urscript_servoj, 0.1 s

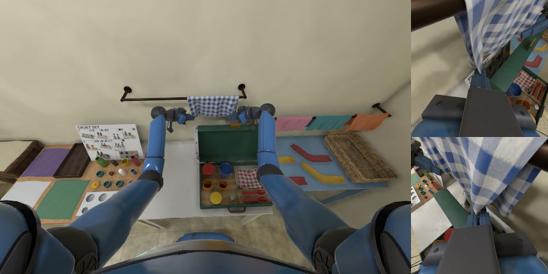R joints 9 39 72 49 -83 -60, 773 -148 404, 44 69 -57, 84 -54 0, 8. L joints 1 35 79 43 -77 -50, 767 82 401, 50 -65 -57, -79 -61 0, 2. Torso joints 841. Base. Head 0 50. Camera 153 0 982, 62 0 -78, 0 -100 0
servoj([0.1524, 0.6805, 1.2614, 0.8559, -1.4509, -1.0479]) # right
rq_move(234) # right
servoj([0.0217, 0.6059, 1.3820, 0.7471, -1.3429, -0.8704]) # left
rq_move(250) # left
set_torso([0.841])
set_base([0.000, 0.000, 0.0000])
set_head([0.0017, 0.8736])

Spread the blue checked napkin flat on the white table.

servoj([0.1576, 0.6603, 1.3036, 0.8595, -1.4682, -1.0342]) # right
rq_move(244) # right
servoj([0.0234, 0.5853, 1.4238, 0.7462, -1.3559, -0.8611]) # left
rq_move(254) # left
set_base([0.000, 0.000, 0.0003])
set_head([-0.0006, 0.8737])
